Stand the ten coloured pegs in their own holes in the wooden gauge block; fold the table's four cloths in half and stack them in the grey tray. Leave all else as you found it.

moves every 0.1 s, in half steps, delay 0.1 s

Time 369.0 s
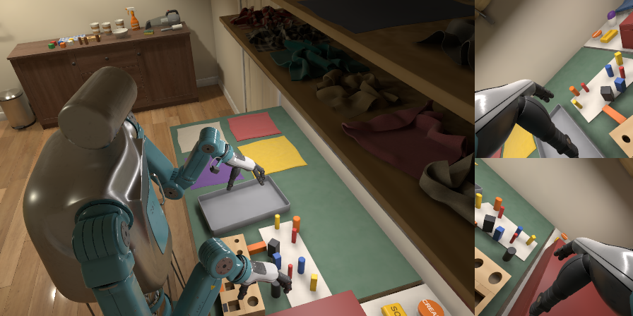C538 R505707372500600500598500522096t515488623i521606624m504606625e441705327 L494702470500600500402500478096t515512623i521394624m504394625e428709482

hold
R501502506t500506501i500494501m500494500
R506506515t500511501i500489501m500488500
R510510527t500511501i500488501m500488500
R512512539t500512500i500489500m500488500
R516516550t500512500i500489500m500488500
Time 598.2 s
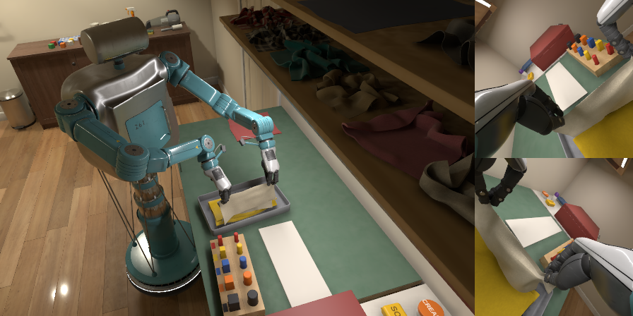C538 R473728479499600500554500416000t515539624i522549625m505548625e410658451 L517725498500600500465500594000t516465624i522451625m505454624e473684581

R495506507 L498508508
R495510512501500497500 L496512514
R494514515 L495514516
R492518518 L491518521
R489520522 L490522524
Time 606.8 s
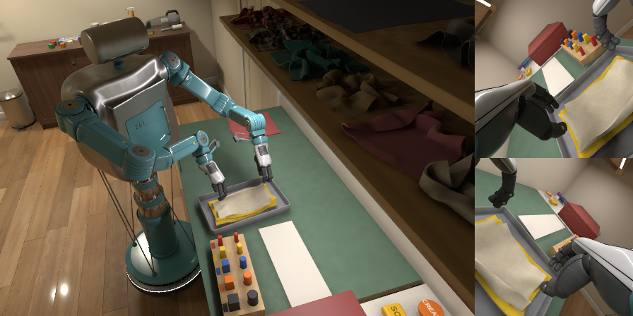C538 R466732494500600499554499416034t515522624i521571626m504572626e412663457 L510732516501600500464500593033t515476624i521429625m504429625e469692600

R488546527502500499500 L488546532
R492538518 L491538521
R493526513 L494526515
R498514508 L498514508
R499506503
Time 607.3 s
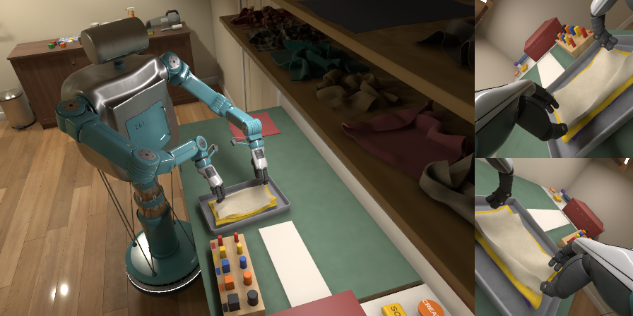C538 R464742500501600500554500416034t515522624i521571626m504572626e412670463 L508742523500600500464500593034t515478624i521429625m504428625e464696608

hold
hold
hold
R500502500 L500502500
R500506500e504496503 L500506500
R500512500 L500512500
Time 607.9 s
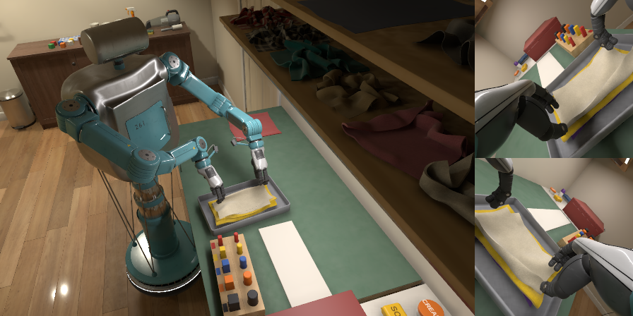C538 R464743500501600500554500416034t515522624i521571626m504572626e412671463 L508742523500600500464500593034t515478624i521429625m504428625e464696608

R502514499 L500514500
R499520498 L500518500
R499522498 L500520500
R500524500 L500522500
R502522499499500503500 L500522500
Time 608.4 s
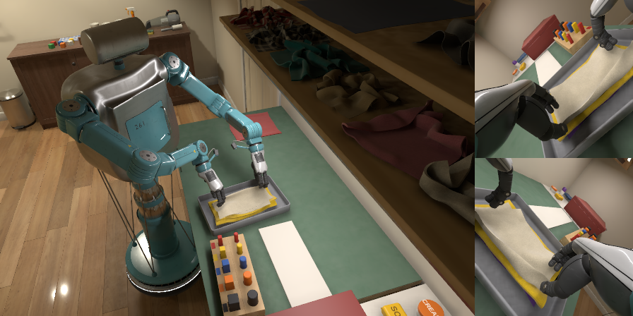C538 R464747500501600500554500416034t515522624i521571626m504572626e412672464 L507747523500600500464500593034t515478624i521429625m504428625e463697607

R502520499 L500520500500502500500
R501516497500500500500 L500516500
R499514498 L500510500
R499510498 L499508498
hold
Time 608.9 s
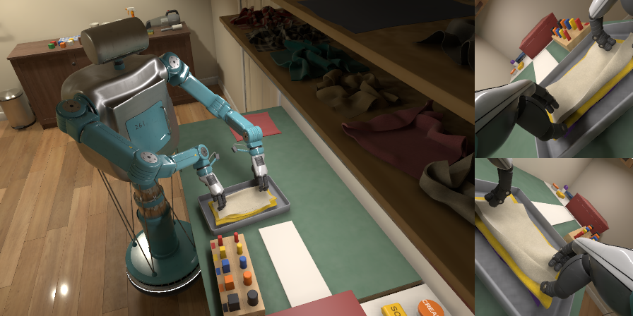C538 R464752499500600500554500416034t515522624i521571626m504572626e411675466 L507751523500600500465500594034t515478624i521429625m504428625e462698607

hold
hold
Rt500505500i500494500m500495500 Lt500496500i500504500m500505500
hold
Rt500505500i500494500m500494500 Lt500496500i500504500m500505500
Rt500504500i500494500m500494500 Lt500497500i500504500m500505500
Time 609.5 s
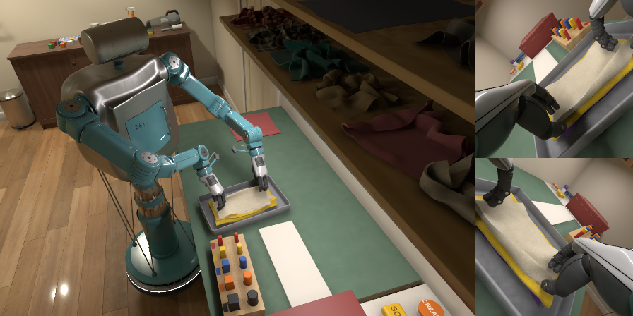C538 R464752499500600500554500416025t515526624i521566626m504567626e411675466 L507751523500600500465500594027t516474624i521433625m504433625e462698606

Rt500504500i500494500m500494500 Lt500497500i500504500m500505500
Rt500504500i500494500m500494500 Lt499497500i500504500m500505500
Rt500504500i500494500m500494500 Lt499497500i500504500m500505500
Rt500504500i500493500m500494500 Lt500496500i500504500m500505500
Rt500505500i500493500m500494500 Lt500496500i500505500m500505500
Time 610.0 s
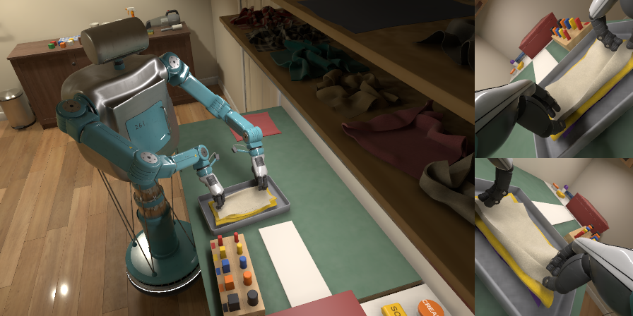C538 R464752499500600500554500416010t515532624i521557626m504558626e411675466 L507751523500600500465500594016t515470624i521439625m504441625e462698606

Rt500505500i500493499m500494500 Lt500496500i500505500m500505500
Rt500505500i500493498m500494499 Lt500496500i500505500m500505500
Rt500505500m500494500 Lt500496500i500505500m500506500
Rt500506500m500495500 Lt500496500i500505500m500506500
Rt500508497i499496498m501497498 Lt500496501i500505500m500506500
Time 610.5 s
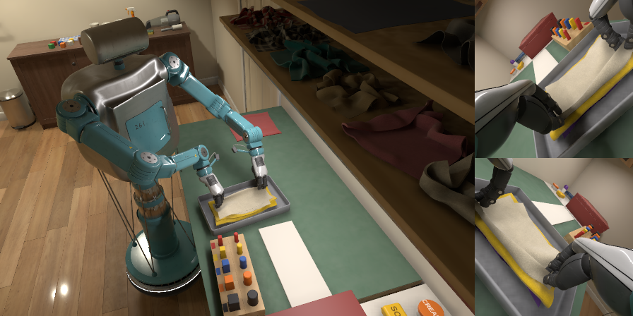C538 R464752499500600500554500416000t515536625i522550626m504551627e411675466 L507751523500600500465500594002t515464624i521446626m504449626e462698606

Rt501519493i498488495m501493495 Lt500496500i500506499
Rt503528489i497481492m501489494 Lt500493499i500506498
Rt503530487i497480491m501488494 Li500504499m500503498
Lt501485495i499509497m501506496
Lt502476491i498515494m501510495
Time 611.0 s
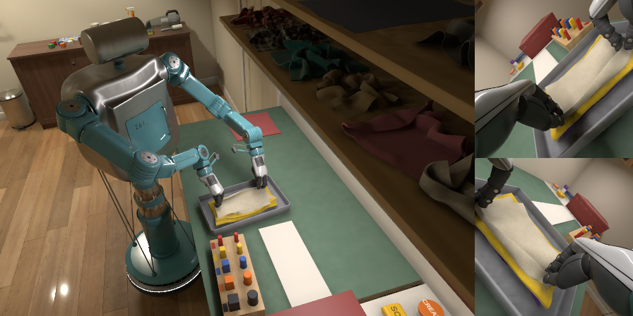C538 R464752499500600500554500416000t516536625i522548625m506548626e411675466 L507751523500600500465500594000t515463626i522448626m503451627e462698606

Lt503470487i497520491m501512494
hold
Lt503470487m500512493
hold
hold
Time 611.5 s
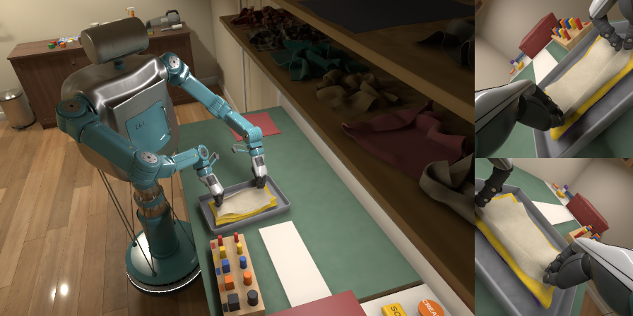C538 R464752499500600500554500416000t516536625i522548625m507548626e411675466 L507751523500600500465500594000t515464625i521452625m508451627e462698606

hold
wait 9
R500498500 L500496500
R500494500 L502494499
R502488499 L503488496
R501484497 L503486496
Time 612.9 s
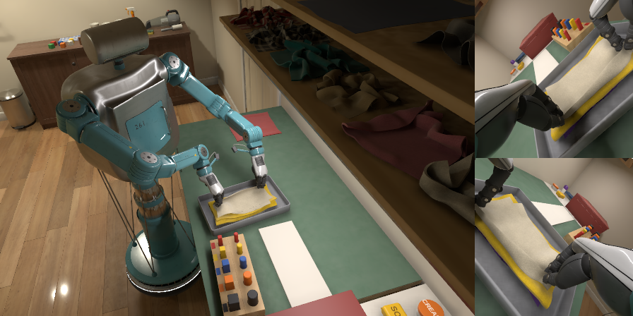C538 R464751499500600500554500416000t516536625i522549625m507548626e411675466 L508750523500600500465500594000t515464625i521452625m508451627e463698606

R501482497 L502480495
R501480497 L503478494
R501476497e505482493 L503476494
R501476497 L503478494
R502480499 L503480494
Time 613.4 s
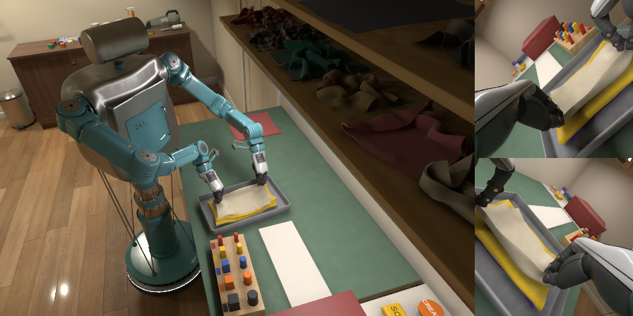C538 R464746498500600500554500416000t516536625i522549625m507548626e412672464 L508745521500600500465500594000t515464625i521452625m508451627e464697606

R502484499 L502484495
R502486499 L501486497
R501490497 L502490499
hold
L500500500
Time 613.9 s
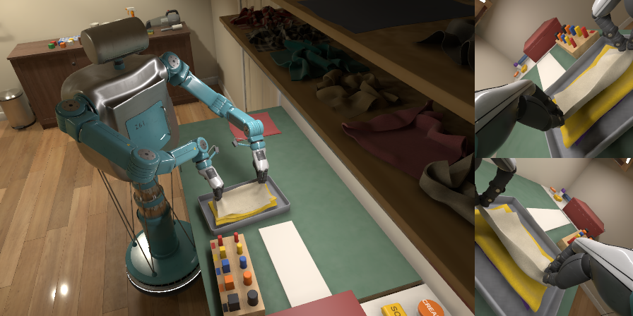C538 R464742498500600500554500416000t516536625i522549625m507548626e412670462 L509741520500600500465500594000t515464625i521452625m508451627e465696605

R500500500
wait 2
R501496497 L502496495
R502490495 L504490491500498500500
R503482489 L507482487
R504476486 L509478484
R505470484 L511472478
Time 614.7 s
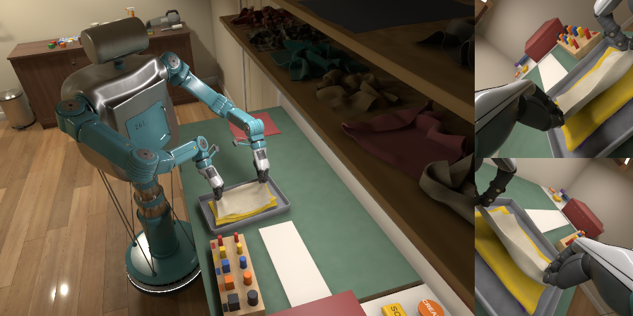C538 R465739496500600500554500416000t516536625i522549625m507548626e412668461 L510739518500600500464500593000t515464625i521452625m508451627e466695603

R506466481 L511468474
R506464478e498472480 L512464473
R507462480e499470482 L512462473
R508462482e498472483 L510462476
R507460483 L510462476
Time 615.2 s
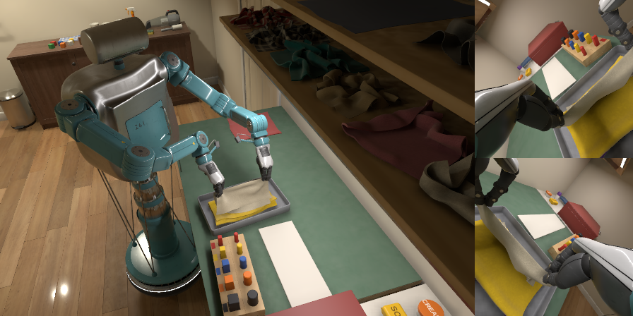C538 R466730492500600500554500416000t516536625i522549625m507548626e412662456 L513730512500600500464500593000t515464625i521452625m508451627e470692597

R507460483 L511460478
R507460483 L509458479
R507458483 L507458483
R506458485 L508458485
R505456488 L507456487
